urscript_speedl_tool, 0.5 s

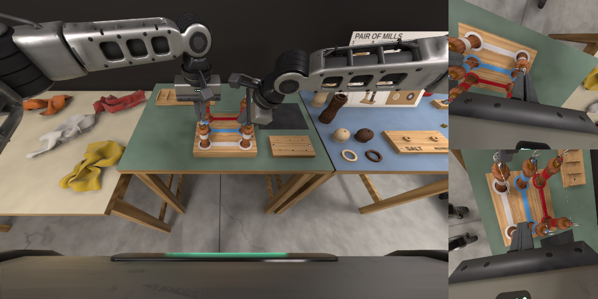R 56 334 352, -34 88 33, 1 -35 94, 0. L -72 320 349, -6 100 -1, -99 -6 -11, 2. Base. Head 0 55. Camera 489, 0 82 57, 100 0 0

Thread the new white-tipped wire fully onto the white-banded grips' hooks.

speedl(in_tool([0.000, 0.000, 0.000, -0.11, -0.01, -0.04]), a=5) # right
rq_move(255) # right
speedl(in_tool([0.000, 0.000, -0.005, 0.00, 0.00, 0.01]), a=5) # left
rq_move(204) # left
set_base([0.000, 0.000, 0.000])
set_head([0.00, 0.00])
